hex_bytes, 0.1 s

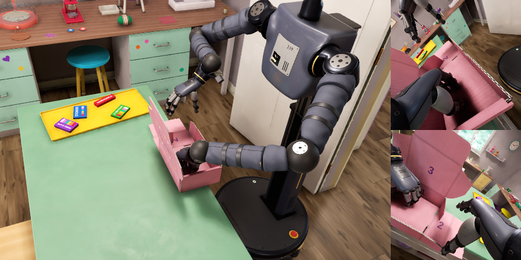R 15 872 1141, -7 98 -20, -90 -14 -42, 96, tips 15 -12 123, 21 106 124, 4 107 125, -12 107 122, -28 104 102. L 54 985 935, 0 100 0, 33 0 -94, 35, tips 15 -22 124, 21 -71 125, 4 -72 125, -13 -73 121, -27 -74 109. Base. Camera 1853, 5 64 76, 100 -7 0

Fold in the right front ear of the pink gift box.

800800800800800800000800800800800800800800800800800800800800800800800800800800800800985800800800800800800800800800800800800800800800800800800
